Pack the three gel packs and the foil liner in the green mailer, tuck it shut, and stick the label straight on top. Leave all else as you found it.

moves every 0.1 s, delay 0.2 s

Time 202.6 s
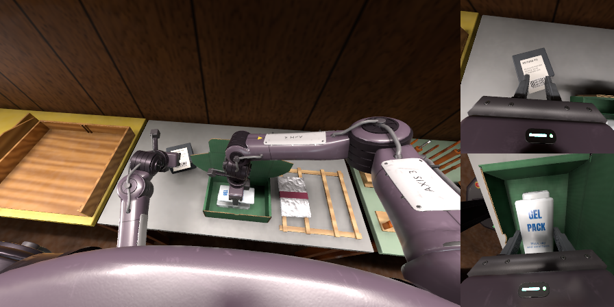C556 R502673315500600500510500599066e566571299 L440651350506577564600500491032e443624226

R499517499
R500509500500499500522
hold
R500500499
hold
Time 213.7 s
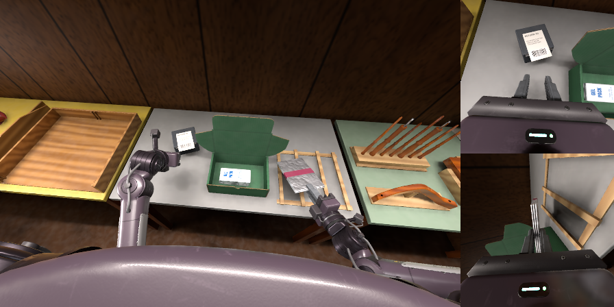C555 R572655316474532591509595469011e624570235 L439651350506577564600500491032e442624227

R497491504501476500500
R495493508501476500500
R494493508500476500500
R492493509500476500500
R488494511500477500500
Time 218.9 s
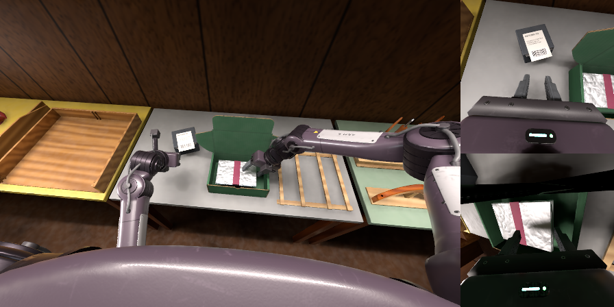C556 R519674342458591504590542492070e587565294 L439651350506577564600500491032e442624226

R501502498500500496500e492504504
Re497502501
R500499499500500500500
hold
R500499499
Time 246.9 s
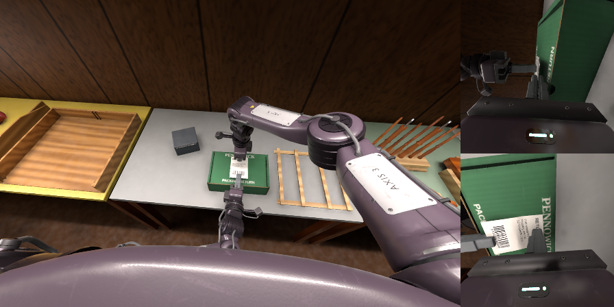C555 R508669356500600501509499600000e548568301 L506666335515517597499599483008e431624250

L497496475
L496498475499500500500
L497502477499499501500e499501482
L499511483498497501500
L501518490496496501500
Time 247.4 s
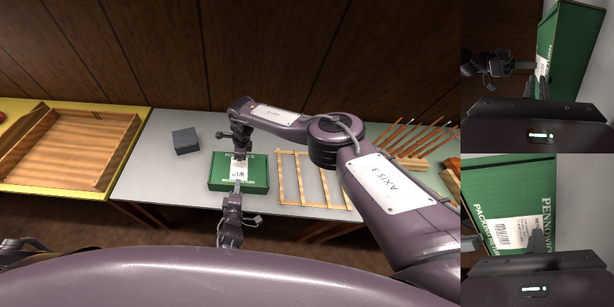C555 R508669356500600501509499600000e548568302 L505665325515518597498598482008e428624243

L502518499496496501500
L502515504496497501500
R501503496 L502508505
R501503495 L501502504499499500500
R501503491 L500500502
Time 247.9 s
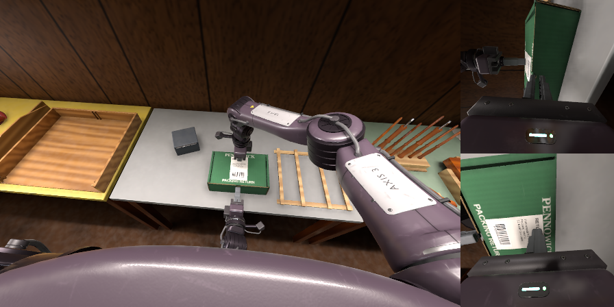C555 R508669356500600502509498600000e548568302 L505673323508524597498597476008e435625240

R500503488
R500503485
R500503483e508499500
R500503483e506499500
R499503484
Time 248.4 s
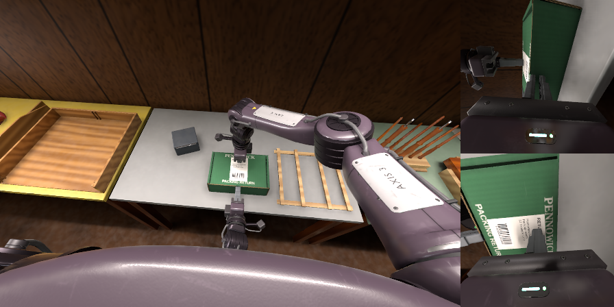C556 R507669352500600503509497600000e553567302 L505673323508525597498597475008e435625240

R499503484
R499503484
R499503483
R499504483
R499504484
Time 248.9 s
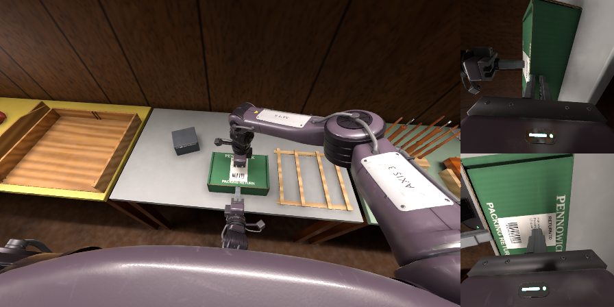C556 R507669346500600502509498600000e557567302 L505673323508525597498597475008e435625240

R499504483
R499504483
R499504483
R499504483
R499504484
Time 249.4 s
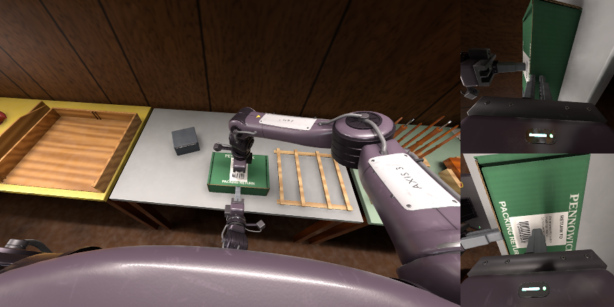C556 R506669341500600503509497600000e561568301 L505673323508525597498597475008e435625240

R499504483
R499504483
R499504484
R499504485
R499504486
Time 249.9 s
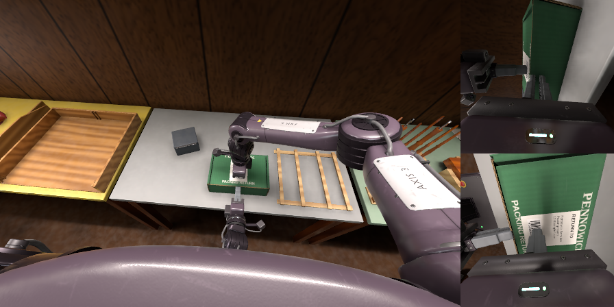C555 R506669335500600503509497600000e563568301 L505673323508525597498597475008e435625240

R500504490
hold
R500504492
hold
hold
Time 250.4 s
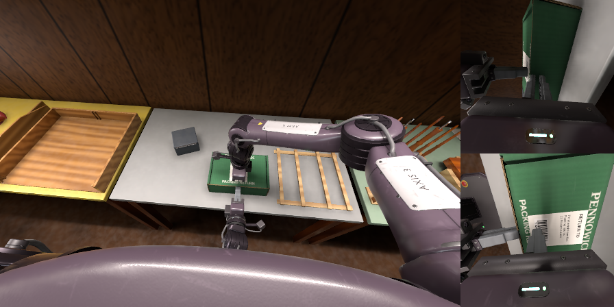C555 R506670333500600503509497600000e564568301 L505673323508525597498597475008e435625240

R500499494 L499498497
R501494494498500500515 L498496491500500500527
R502484497 L493492485e491499489
R506476498500500500540 L486488482500500500540e484497481
R515474496500500500540 L474485484501500500540e473494476
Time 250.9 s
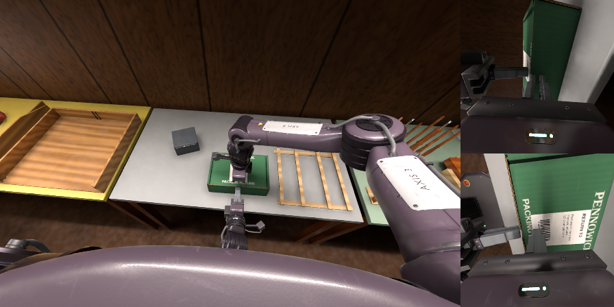C556 R506666331500600501509499600000e566567300 L503671319508525597498597475008e432625237

R525476495500500500540e527483496 L463482490501500500540e463491482
R536478494500500500540e535483492 L459480494500500500540e458488492
R543481494499500500538e539485488 L460481497500500500532e459486498
R543483494 L469486498e470488500
R539484494500500500500 L480491498e482492501
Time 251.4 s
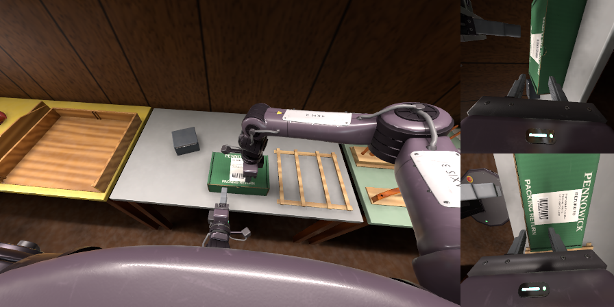C555 R519655330500600502509498600061e583558297 L487663315508525596498597475048e413619230

R529488494 L491495498
R518492496
R508496498 L500500499
hold
hold
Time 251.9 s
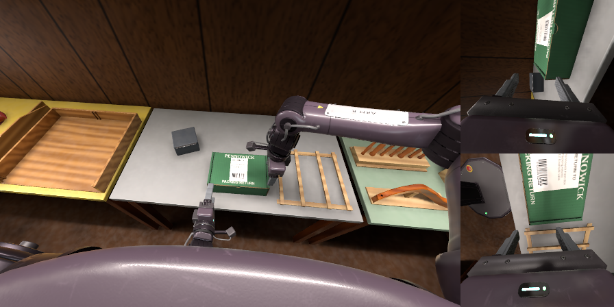C555 R535648328500600501509499600077e594554291 L479659314508525597498597475077e407617230

hold
hold
hold
hold
hold
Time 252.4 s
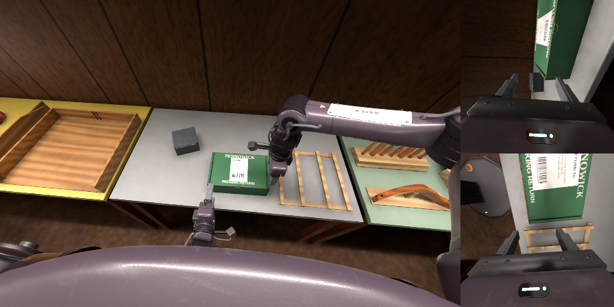C555 R535649327500600501509499600077e594554291 L479660314508525597498597475077e407617230

hold
hold
hold
hold
hold
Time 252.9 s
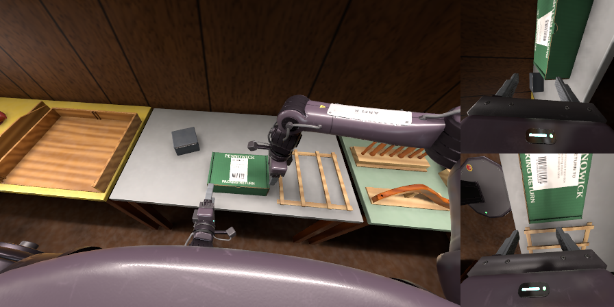C555 R535649327500600501509499600077e594554291 L479660314508525597498597475077e407617230

done
